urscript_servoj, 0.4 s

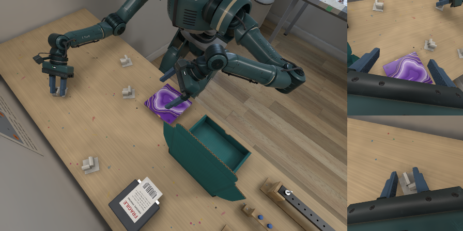R joints 56 7 -17 56 -145 66 -23, 728 -141 30, 61 37 -71, 53 -85 1, 35. L joints 50 78 -34 128 -95 64 14, 449 254 173, 59 -40 -70, -56 -83 0, 110. Torso joints 283. Base. Camera 722 529 710, -37 -31 -88, -71 70 5
servoj([0.9695, 0.1276, -0.2985, 0.9726, -2.5283, 1.1553, -0.3970]) # right
rq_move(174) # right
servoj([0.8788, 1.3696, -0.5879, 2.2349, -1.6601, 1.1113, 0.2363]) # left
rq_move(0) # left
set_torso([0.283])
set_base([0.000, 0.000, 0.0000])

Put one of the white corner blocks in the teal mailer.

rq_move(234) # right
rq_move(124) # left
